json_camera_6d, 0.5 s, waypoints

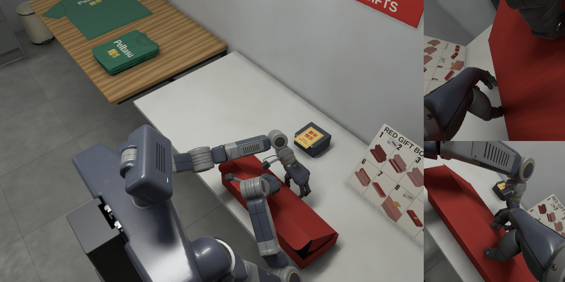R 191 198 1428, 9 64 76, 50 -69 52, 50, tips 15 14 124, 23 79 125, 6 79 125, -10 40 66, -22 39 59. L 333 197 1560, 8 67 74, -70 -49 52, 50, tips 15 -15 124, 23 -80 125, 6 -79 125, -10 -40 66, -21 -39 60. Base. Camera 1382, -7 -67 -74
{"right": {"position": [0.191, 0.198, 1.428], "rotation": [-0.859, -0.335, 0.386, 0.503, -0.691, 0.520], "gripper": 0.050, "thumb": [0.015, 0.014, 0.124], "index": [0.023, 0.079, 0.125], "middle": [0.006, 0.079, 0.125], "ring": [-0.010, 0.040, 0.066], "little": [-0.022, 0.039, 0.059]}, "left": {"position": [0.333, 0.197, 1.560], "rotation": [-0.707, 0.561, -0.431, -0.702, -0.489, 0.517], "gripper": 0.050, "thumb": [0.015, -0.015, 0.124], "index": [0.023, -0.080, 0.125], "middle": [0.006, -0.079, 0.125], "ring": [-0.010, -0.040, 0.066], "little": [-0.021, -0.039, 0.060]}, "base": [0.000, 0.000, 0.000]}

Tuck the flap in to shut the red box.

{"right": {"position": [0.193, 0.205, 1.435], "rotation": [-0.859, -0.338, 0.384, 0.474, -0.808, 0.350], "gripper": 0.050, "thumb": [0.016, 0.015, 0.124], "index": [0.024, 0.079, 0.125], "middle": [0.006, 0.080, 0.125], "ring": [-0.010, 0.040, 0.065], "little": [-0.021, 0.040, 0.058]}, "left": {"position": [0.333, 0.197, 1.560], "rotation": [-0.706, 0.561, -0.434, -0.705, -0.491, 0.512], "gripper": 0.051, "thumb": [0.015, -0.014, 0.124], "index": [0.023, -0.080, 0.125], "middle": [0.007, -0.079, 0.125], "ring": [-0.010, -0.040, 0.066], "little": [-0.022, -0.039, 0.060]}, "base": [0.000, -0.001, 0.000]}
